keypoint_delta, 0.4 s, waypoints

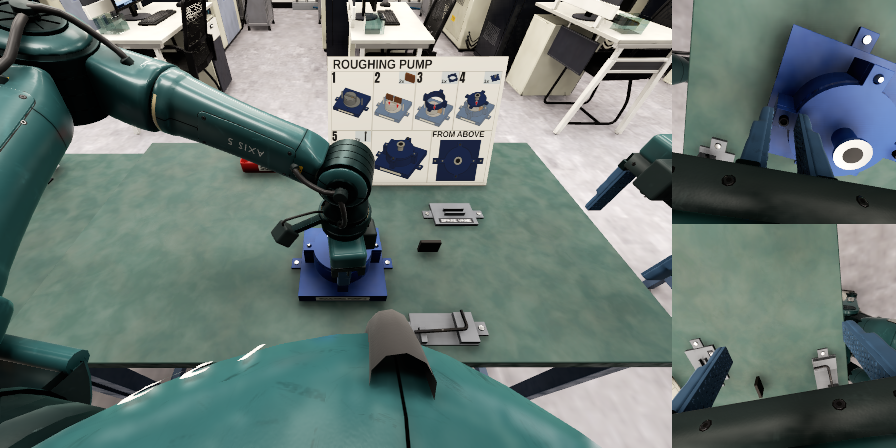R 397 291 237, 0 100 0, 0 0 -100, 110. L 12 408 249, 0 100 -1, -10 1 100, 22. Base. Head 10 49. Camera 487, 0 75 66, 100 0 0

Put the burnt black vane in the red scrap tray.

R500500500500500505500500496 L501477501489500497511500502 B500500500 E500500
